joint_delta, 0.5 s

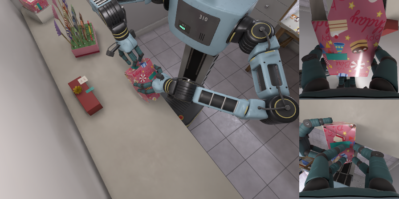R joints 84 47 -64 116 -75 99 -20, 389 -108 1107, -8 25 -96, 2 -97 -25, 15, tips 19 -15 130, 19 17 131, -19 15 131, -19 -15 131. L joints 71 52 -80 121 -71 38 53, 395 -28 1050, 0 -86 -51, 100 0 -1, 112, tips 19 61 130, 19 -67 130, -19 -66 131, -19 62 130. Torso joints 732. Base. Camera 683 261 1680, -31 -30 -90, -67 75 -2

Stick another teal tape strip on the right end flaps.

R497509503498507505486524t499477504i500501500m500503500r500497500 L501496501499500498499485t499476504i500534506m500534506r500462503 B500500500
